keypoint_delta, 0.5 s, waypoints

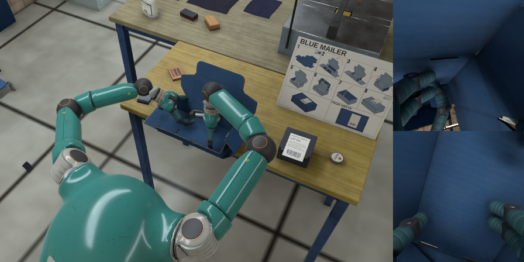R 44 1153 935, 0 100 -7, 9 7 99, 76, tips 0 -48 145, 12 46 147, -12 46 147. L -28 1141 1051, 83 55 -12, 28 -23 93, 59, tips 0 40 146, 12 -37 147, -12 -37 147. Base. Camera 1976, -1 77 64, 100 1 0

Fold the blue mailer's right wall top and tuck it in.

R500516506500492476501505503t500500500i500513500m500512499 L498512497502490504506502516t500497500i500500501m500500500 B500500500
